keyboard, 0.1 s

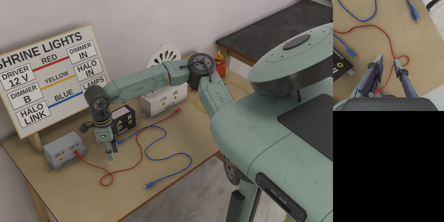R -197 950 911, 9 100 0, 3 -1 -100, 28. Base. Camera 1040, 0 64 77, 100 0 0

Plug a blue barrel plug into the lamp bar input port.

> d2 w2 e6
